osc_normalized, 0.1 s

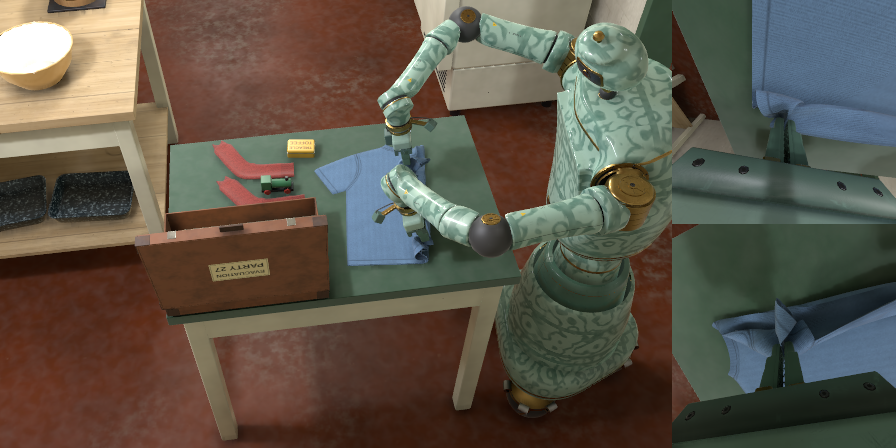R 536 -139 78, -19 -1 -98, -1 100 -1, 4. L 501 112 52, -34 0 -94, 1 -100 0, 3. Base. Camera 687 1314 1542, 2 -64 -77, -100 -1 -2

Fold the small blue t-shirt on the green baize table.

[0.029, 0.001, -0.038, -0.003, 0.011, -0.001, 0.88, 0.018, 0.000, -0.021, 0.000, 0.016, 0.007, 1.00, 0.000, 0.000, 0.000]
